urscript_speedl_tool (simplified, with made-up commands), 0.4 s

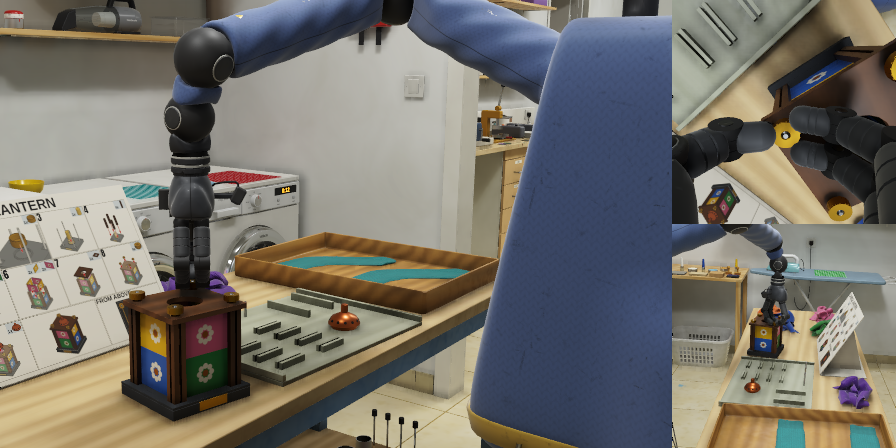R -220 348 1281, 1 100 0, 15 0 -99, 10, tips 0 -18 158, 15 13 161, -15 16 161. Camera 506, 0 19 98, 100 -2 0

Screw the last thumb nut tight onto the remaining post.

speedl(in_tool([0.001, 0.000, 0.000, 0.00, -0.01, 0.59]), a=5)
rq_move(255)
set_thumb([0.000, 0.000, 0.000])
set_index([0.000, 0.000, 0.000])
set_middle([0.000, -0.004, -0.002])
